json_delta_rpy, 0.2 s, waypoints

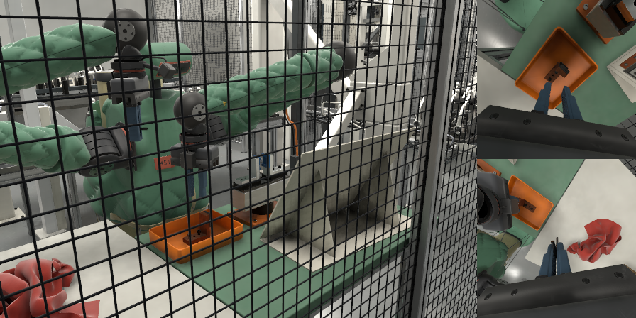R 512 -313 1130, 0 0 -100, 73 -69 0, 4. L 495 -155 953, 0 0 -100, 88 47 0, 22. Camera 1281 -689 1310, -73 63 -28, 66 75 -2

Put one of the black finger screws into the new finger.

{"right": {"position": {"x": 0.3, "y": -0.1, "z": 0.1}, "grip": 0.00}, "left": {"position": {"x": 0.2, "y": -26.1, "z": -32.7}, "rotation": {"roll": 0.1, "pitch": -0.4, "yaw": -20.5}}}
